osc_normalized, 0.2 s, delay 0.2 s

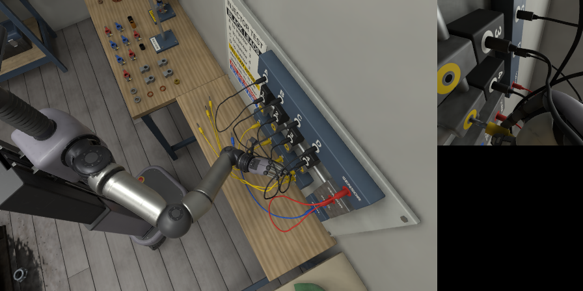R 429 -586 1064, 31 -92 -23, -13 -28 95, 2, tips 14 29 104, 13 50 105, 6 38 53, -9 36 47. Base. Camera 174 -617 1819, 24 31 -92, 66 -75 -8

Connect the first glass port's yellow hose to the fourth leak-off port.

[0.014, -0.008, -0.004, -0.149, 0.063, -0.001, 1.00, 0.000, 0.000, 0.000, 0.000, 0.000, 0.000, 0.000, 0.000, 0.000, 0.000, 0.000, 0.000, 0.000, 0.000, 0.000]
